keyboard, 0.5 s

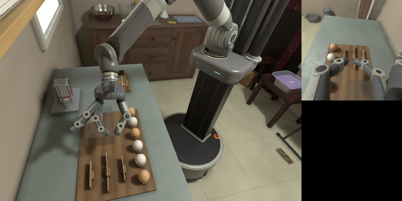R -104 507 389, 10 67 -74, -98 -7 -19, 13, tips 0 -21 175, 30 124 158, 0 15 177, -30 124 158. Base. Camera 676, 5 67 74, 100 -7 0

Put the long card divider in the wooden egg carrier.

> a10 f21 s56 i5 e2 j1 z3 thumb 0 1 0 middle 0 2 1
